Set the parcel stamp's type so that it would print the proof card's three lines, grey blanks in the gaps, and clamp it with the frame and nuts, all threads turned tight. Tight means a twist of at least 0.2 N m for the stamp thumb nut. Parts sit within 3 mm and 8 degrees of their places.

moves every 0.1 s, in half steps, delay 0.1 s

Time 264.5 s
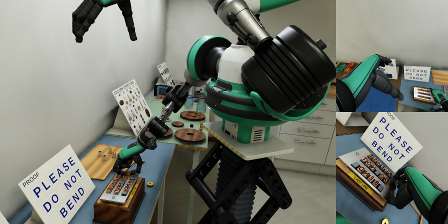C518 R469629459500600500400500500009t514529607i519563608m506544566r490540559l479540554e511576544 L463501396489594533594499533096t515512623i521394624m504394625r487393622l472396602e539507340

R499502502500536500500
R499502502500536500500
R499502502501536498500t507523487m500501498r499501499l500501499e503520464
R499502502501536498500
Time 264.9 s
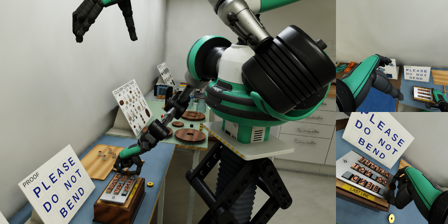C518 R469629459500600500404500529009t514529607i519563608m506544564r490541557l478541552e513582535 L463501396489594533594499533096t515512623i521394624m504394625r487393622l472396602e539507340

R500502500500534500500
R500502500500524500500m500501500r500501499l500500499
hold
hold
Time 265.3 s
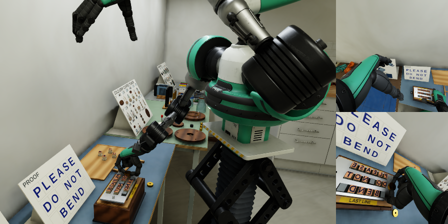C518 R469628459499600500411499545010t515529607i519563608m506545563r490542556l478542551e514585530 L463501396489594533594499533096t515512623i521394624m504394625r487393622l472396602e539507340

Rt506520490i503481489
Rt503509496i501491496
R499502502500494500500t500499500i500500501
R499502504500488500500i500501500
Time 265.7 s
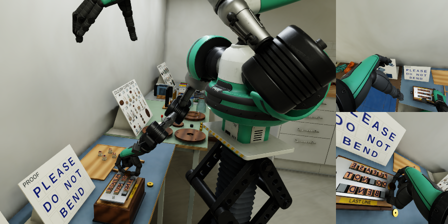C518 R469628459499600500411499545010t515529607i518563608m506545563r490542556l478542551e514585530 L463501396489594533594499533096t515512623i521394624m504394625r487393622l472396602e539507340

R498502509500476500500t499498500i500502500
R498502512500464500500t499498500i500502500
R500500513500464500500t499496500i500504500
R503498510500474500500t499495500i500504500
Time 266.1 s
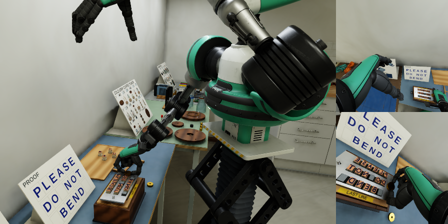C518 R469629461499600500404499526014t515526607i518565608m506545563r490542556l478542551e514582536 L463501396489594533594499533096t515512623i521394624m504394625r487393622l472396602e539507340

R502498504500486500500t500497500i500504500
Rt501501500i499502500m500499504r500500503l501498502
Rt502502499m500498507r500499504l501498505
R500500500t502502499i499500499m500498507r500497505l500499504
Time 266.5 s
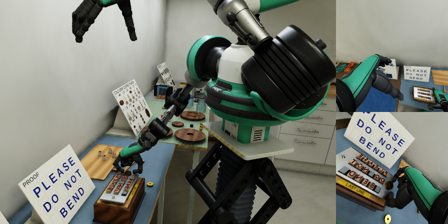C518 R469629462499600500402499517018t515524607i518570608m506544566r490542559l479540553e513579541 L463501396489594533594499533096t515512623i521394624m504394625r487393622l472396602e539507340

Rm500500506r500499505l500499503
Rm500500505r500499504l500500502
Rt501500500r500501503
Rm500500502r500500502l501500502
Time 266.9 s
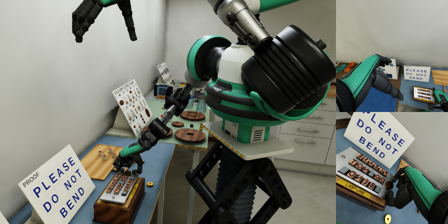C518 R469629462499600500402499518017t516525606i517569607m506543574r490540564l478539556e513579541 L463501396489594533594499533096t515512623i521394624m504394625r487393622l472396602e539507340

R500500497r500500502
R498500483l500500502
R500498472l500500502
R508498473e490510477
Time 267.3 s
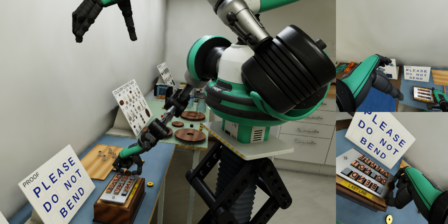C518 R469629460499600500402499518017t517525606i517569607m506543574r490540566l478539558e513580540 L463501396489594533594499533096t515512623i521394624m504394625r487393622l472396602e539507340

R515498484e496506489
R516500502
R509500517i500499500
R507500523
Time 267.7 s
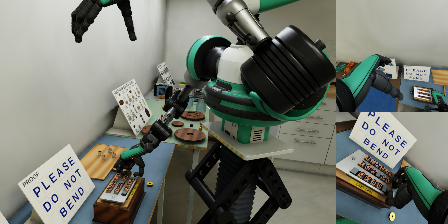C518 R471628458499600500402499518018t517525606i517571608m506543574r490540566l478539560e513582537 L463501396490594533594499533096t515512623i521394624m504394625r487393622l472396602e539507340

R507500523i500497500
R507500521
R502500517i500496499
R472500513
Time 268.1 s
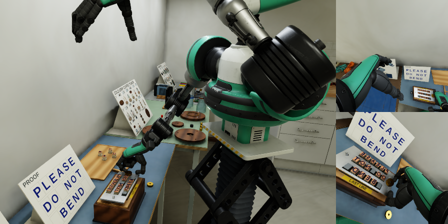C518 R472629462500600500402499518017t517525606i517569608m506543574r490540566l478539560e514579541 L463501396490594533594499533096t515512623i521394624m504394625r487393622l472396602e539507340

R445500508i500500499
R461498494i500501500
R493498479
R502498471
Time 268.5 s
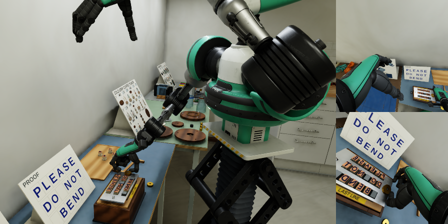C518 R466629463500600501402500518017t513524607i517568607m506543574r490540566l478539560e512578542 L463501397489594533594499533096t515512623i521394624m504394625r487393622l472396602e539507340

R502498468t507501500
R498498468
R499498466
R518500474t513503498e498508483
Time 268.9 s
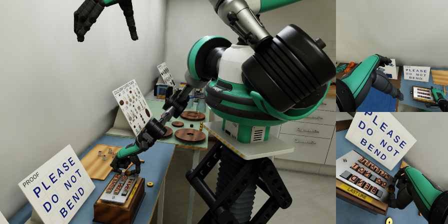C518 R467629459500600500401500517019t512523608i517569607m506543574r490540566l478539560e512580538 L464501397489594533594499533096t515512623i521394624m504394625r487393622l472396602e539507340

R543500488t509503498
R534500509t501501499
R510500523
R502502527501500498500t497499501
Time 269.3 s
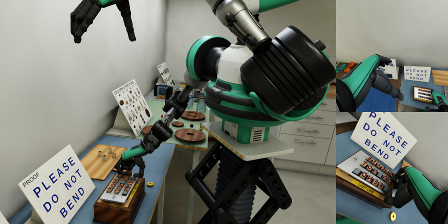C518 R471628458499600500402499517017t520526606i517571608m506543574r490540566l478539560e513581538 L463501396490594533594499534096t515512623i521394624m504394625r487393622l472396602e539507339

R506500525t497499501
R507500521i500497499
R501500518i500496499
R473500514
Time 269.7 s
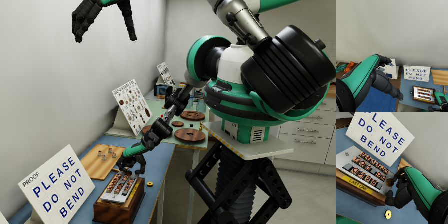C518 R472629462500600500402500517017t518525607i517569607m506543574r490540566l478539560e513579541 L463501396490594533594499533096t515512623i521394624m504394625r487393622l472396602e539507340

R445498508i500499500
R462498493i500501501
R495498478
R505500471i500501500
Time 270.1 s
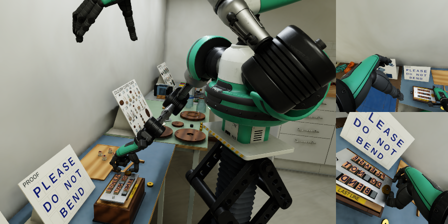C518 R465629463500600501402500517017t513524607i517568608m506543574r490540566l478539560e512578542 L463501397489594533594499533096t515512623i521394624m504394625r487393622l472396602e539507340

R502498468t507500500
R495498468t509500500
R494498469499498502500t511501499
R500500487500490503500t512503498
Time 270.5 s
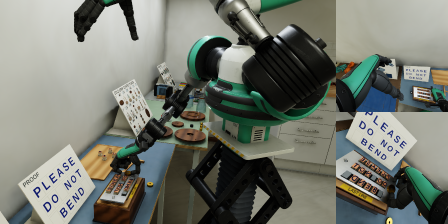C518 R467629459500600500401500516019t513522608i517569608m506543574r490540566l478539560e511580538 L464501397489594533594499533096t515512623i521394624m504394625r487393622l472396602e539507340

R509500505500478500500t508504497
R513500513500462500500e491464549
R508498512500454500500t497500500
R505498507500464500500
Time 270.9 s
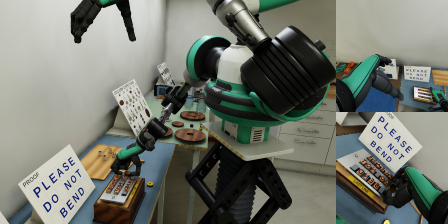C518 R468629459499600501400499495016t523526605i517569608m506543574r490540566l478539560e510577542 L463501396490594533594499534096t515512623i521394624m504394625r487393622l472396602e539507339

R502500501500478500500t495499501
R500500497500490500500
hold
R500500500
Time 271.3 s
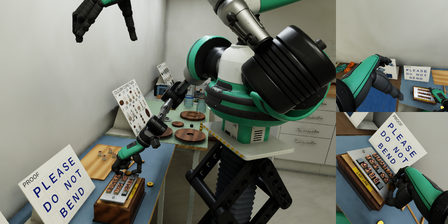C518 R468629459499600501402500481017t518525606i517569608m506543574r490540566l478539560e509572548 L463501396489594533594499533096t515512623i521394624m504394625r487393622l472396602e539507340

hold
hold
hold
Rt500505500i500495500
hold
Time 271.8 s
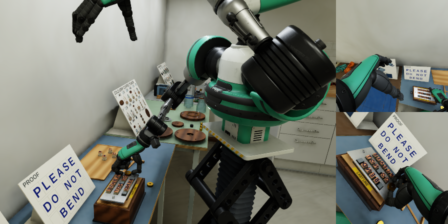C518 R468629459499600501402500481017t517525606i517569608m506543574r490540566l478539560e509572548 L463501396489594533594499533096t515512623i521394624m504394625r487393622l472396602e539507340

Ri500495500
Rt500498500i501495500
Ri501495500
Rt500502498i500497498
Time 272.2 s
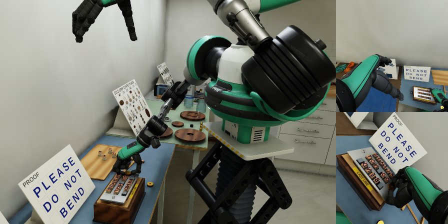C518 R468629459499600501402500481011t517527607i518564608m506543574r490540566l478539560e509572548 L463501396489594533594499533096t515512623i521394624m504394625r487393622l472396602e539507340

Rt501513495i502489494m500500498r500500498l501500498
Rt502521491i504483489m500500497r500500497
Rt502523489i504480487m500500497l501500497
Rt503524488i505478486m500500497r500500497
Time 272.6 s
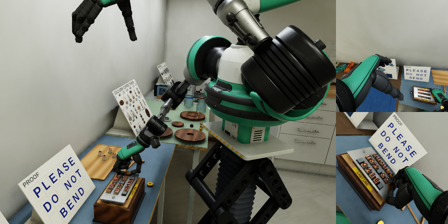C518 R468629459500600501402500481010t517528606i518562608m506543572r490540564l479539558e509572548 L463501396489594533594499533096t515512623i521394624m504394625r487393622l472396602e539507340

R500500500500508500500m500500497r500500497l501500498
R500500500498522499500m500500497r500500497l500500498
R500502500500532500500i505477485m500500497r500500497l500500498
R500502500500534500500
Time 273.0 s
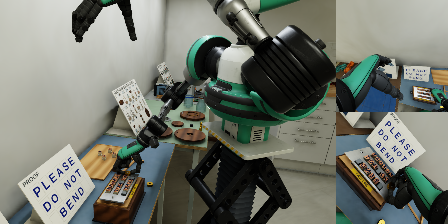C518 R469629459500600500401500489009t517529607i518562608m506544569r490540561l479539555e510574546 L463501396489594533594499533096t515512623i521394624m504394625r487393622l472396602e539507340

R500502500500534500500t503523487m500500497r500501497l500501498
R500502500500536500500
R500502500500536500500t503524486m500500497l500501498
R500502500500536500500
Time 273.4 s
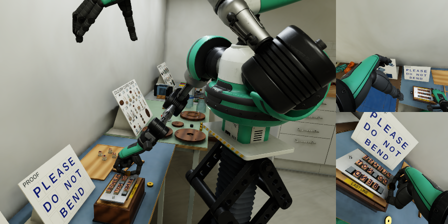C518 R469628459500600500401500514009t517529607i518562608m506544565r490541558l479540553e512580540 L463501396489594533594499533096t515512623i521394624m504394625r487393622l472396602e539507340

R500504500500536500500m500501498r499501499l500501499e503520464
R500504500500536500500
R500504500500528500500
Rm500501500r500502499l500501499
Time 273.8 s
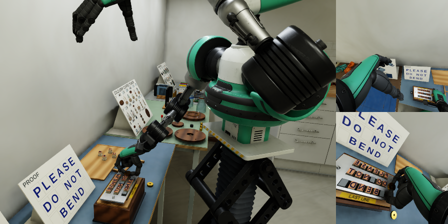C518 R469628459499600500409500542010t517529607i518562608m506544563r490541557l478541551e514585531 L464501396489594533594499533096t515512623i521394624m504394625r487393622l472396602e539507340

hold
hold
R500500500
hold
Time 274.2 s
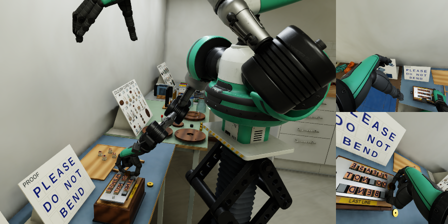C518 R469628459500600500411500545010t517529607i518562609m506545563r490543556l478542551e514585530 L463501396489594533594499533096t515512623i521394624m504394625r487393622l472396602e539507340

hold
hold
R500500500
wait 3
R500502500t502517491i503483490
R500504500t501505498i501494498
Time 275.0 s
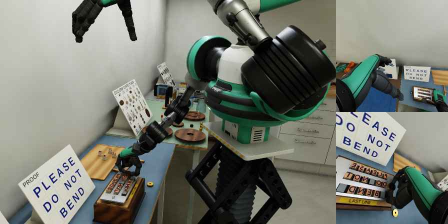C518 R469628459500600500411500545010t517529608i518562609m506545563r490543556l478542551e514585530 L463501396489594533594499533096t515512623i521394624m504394625r487393622l472396602e539507340

R498504499500496500500t500499500i498500500
R499502502500488500500t501498500i495502500
R499502507500476500500t500497500i498502500
R501500511500464500500t500497500i499503500
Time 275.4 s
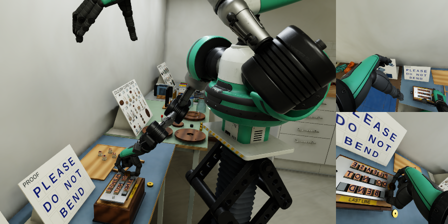C518 R469628459499600500409499542011t516528607i518563609m506545563r490543556l478542551e514585532 L463501396489594533594499533096t515512623i521394624m504394625r487393622l472396602e539507340

R501500511500466500500t499495500i499507500m500499502r500499502l500499501
R500500510500474500500t500496499i499507499m500498506r500498504l500499503
R501500506500484500500t501499499m500498507r500497505l501498506
Rt501502499m500499507r500499506l501499503
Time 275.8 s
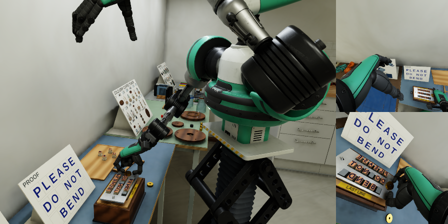C518 R469629462500600500402500520019t516523607i517569608m506544565r490542558l478541552e513580540 L463501396489594533594499533096t515512623i521394624m504394625r487393622l472396602e539507340

Ri500499500m500500505l500500502
Ri500498500m500501504r500500504l501498503
R500498500r500500502l501498503
Rr500500502l501499503
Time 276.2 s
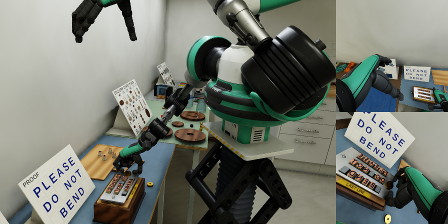C518 R469629462500600500401500517017t517525606i517570608m506543573r490541564l478540556e513579541 L463501396489594533594499533096t515512623i521394624m504394625r487393622l472396602e539507340

Rr500500501
hold
R500500497
R498500483
R500500472
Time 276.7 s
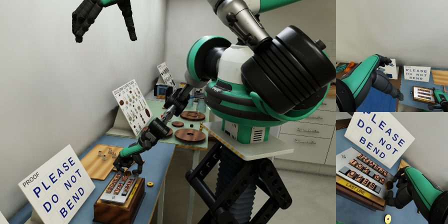C518 R469629461500600500401500517017t517525606i517569608m506544574r490540566l479539559e513580540 L463501396489594533594499533096t515512623i521394624m504394625r487393622l472396602e539507340

R508498473
R517498485
R516500502
R509502517
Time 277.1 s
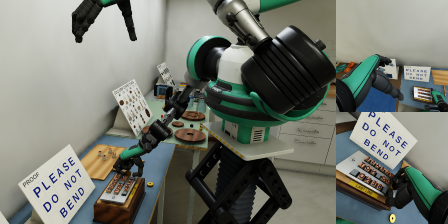C518 R470628457499600500401499517017t517525606i517570608m506544574r490540566l479539559e513582537 L463501396490594533594499533096t515512623i521394624m504394625r487393622l472396602e539507340

R506502525e498488522
R507500523i500497499e498486522
R508500522
R502500520i501496499
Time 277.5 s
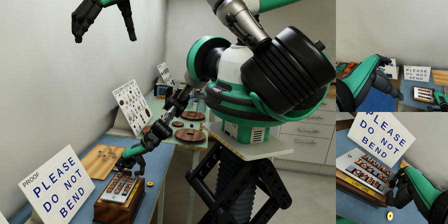C518 R472629461499600500401500517018t517525606i517571608m506544574r490540566l479539559e513580541 L463501396490594533594499533096t515512623i521394624m504394625r487393622l472396602e539507340

R472500513
R444498506i500499500
R461498492i500501500
R495498478
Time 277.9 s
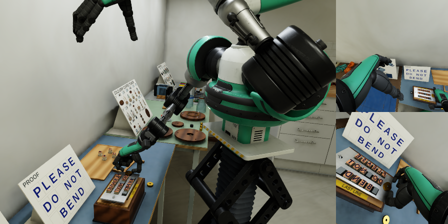C518 R467629464500600500401500517017t517524606i517568607m506544574r490540566l479539559e512578543 L464501396489594533594499533096t515512623i521394624m504394625r487393622l472396602e539507340

R504498473
R502498468t507500500
R498498468
R499498466
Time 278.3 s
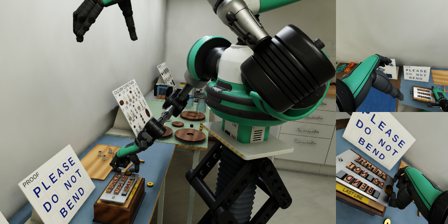C518 R466629461500600501401500517016t508525606i517569607m506544574r490540566l479539559e512580539 L464501397489594533594499533096t515512623i521394624m504394625r487393622l472396602e539507340

R521500471t516501500
R542500482t513502498
R533500506t503501499e508500506
R508500522t498500500e498488519
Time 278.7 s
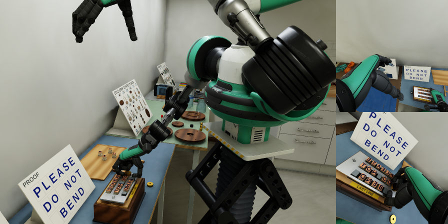C518 R472629456499600500401499517017t521526606i517571608m506544574r490540566l479539559e513582537 L463501395490594533594499534096t515512623i521394624m504394625r487393622l472396602e539507339

R500502528t497499501i499498500
R504500534503502500500t497499501i499498500
R509502533
R503500522t499500500i499497499
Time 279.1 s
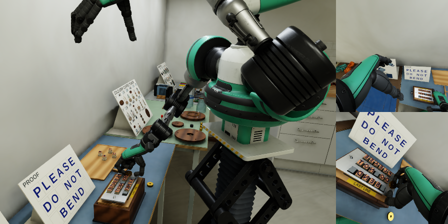C518 R472629460499600500401499517018t518525606i517571608m506544574r490540566l479539559e513580540 L463501396490594533594499534096t515512623i521394624m504394625r487393622l472396602e539507340

R473500514i499497499
R445498505i500499500
R461498492i500501500
R495498478i500501500
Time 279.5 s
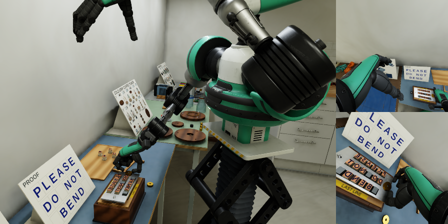C518 R467629464500600500401500517017t517524607i517568608m506544574r490540566l479539559e512578542 L464501396489594533594499533096t515512623i521394624m504394625r487393622l472396602e539507340

R500500474
R497498472t506502499
R492498471t509502499
R494498469
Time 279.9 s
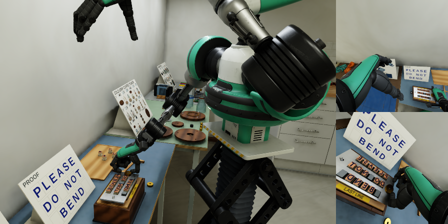C518 R466629461500600501401500517018t508524607i517569608m506544574r490540566l479539559e511580538 L464501397489594533594499533096t515512623i521394624m504394625r487393622l472396602e539507340

R505498478499490502500t515502498
R516498490499476502500t518503498
R511498499500462500500
R505500507500456500500t507503498e486458550
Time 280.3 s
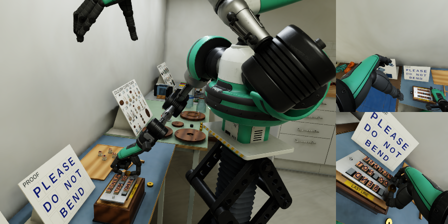C518 R468629458499600500400499508017t519524606i517569608m506544574r490540566l479539559e511579540 L464501397489594533594499534096t515512623i521394624m504394625r487393622l472396602e539507340

R502500507500464500500t497500501
R502498504500478500500t494499502
Rt493498502
hold
